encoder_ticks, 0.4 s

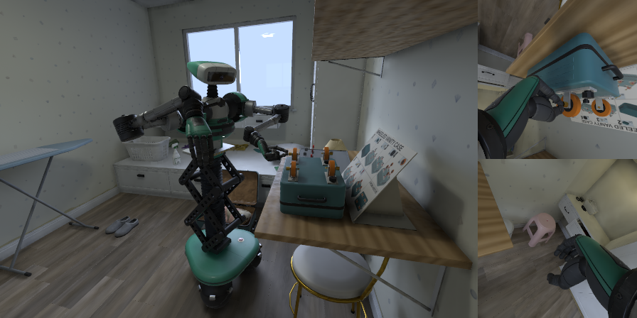R joints 132 98 -106 115 -114 86 -131, 422 -490 1116, 1 1 -100, 82 -57 0, 42, tips 15 18 125, 21 75 125, 4 76 125, -12 76 122, -28 78 109. L joints 88 18 -103 116 11 -84 -48, 499 -48 1030, 98 14 13, -18 48 86, 0, tips 15 -40 124, 18 -51 126, 6 -43 69, -10 -41 61, -21 -40 55. Torso joints 288. Base. Camera 926 -1003 1336, -56 77 -30, 81 58 -4
3547,3166,838,3361,747,3031,560,42,15,18,125,21,75,125,4,76,125,-12,76,122,-28,78,109,3050,2252,873,3370,2175,1087,1504,0,15,-40,124,18,-51,126,6,-43,69,-10,-41,61,-21,-40,55,288,0,0,2048

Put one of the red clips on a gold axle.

3547,3165,838,3361,747,3031,561,42,15,19,124,21,75,125,4,76,125,-12,76,122,-28,78,109,3091,2279,953,3401,2270,1074,1457,14,15,-24,124,16,-70,126,6,-43,74,-10,-40,66,-21,-40,57,288,0,0,2048
